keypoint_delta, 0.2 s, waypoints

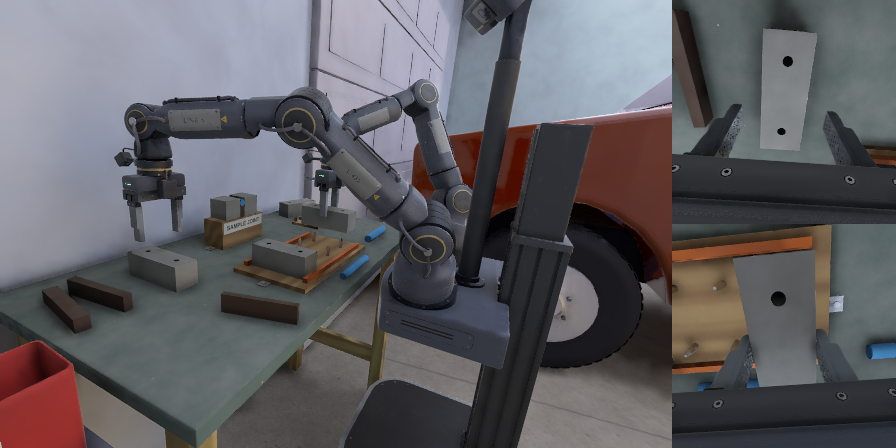R -5 228 958, 0 100 0, 45 0 89, 56. L -364 234 686, 0 100 0, 45 0 89, 78. Base. Camera 1167, 2 27 96, 100 -7 0

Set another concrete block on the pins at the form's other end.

R501513500504499510495499491 L500500500500500500500500500 B500500500
